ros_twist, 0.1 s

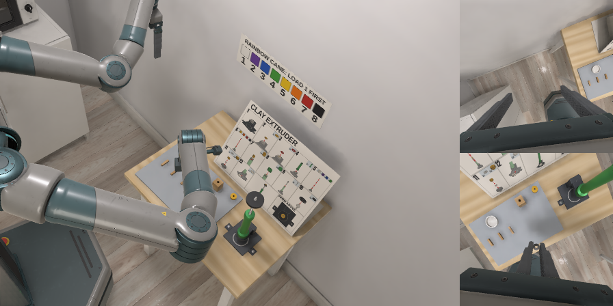R 559 -228 158, 1 0 -100, -41 -91 0, 17. L 675 308 310, 0 0 -100, 0 -100 0, 128. Base. Camera 146 -857 1434, 39 44 -81, 85 -51 13

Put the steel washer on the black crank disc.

right_twist: {linear: {x: 0.072, y: -0.118, z: 0.199}, angular: {x: 0.05, y: -0.05, z: 0.21}}
right_gripper: {position: 0.012}
left_twist: {linear: {x: 0.000, y: 0.000, z: 0.000}, angular: {x: 0.00, y: 0.00, z: 0.00}}
left_gripper: {position: 0.128}
cmd_vel: {linear: {x: 0.000, y: 0.000}, angular: {z: 0.00}}
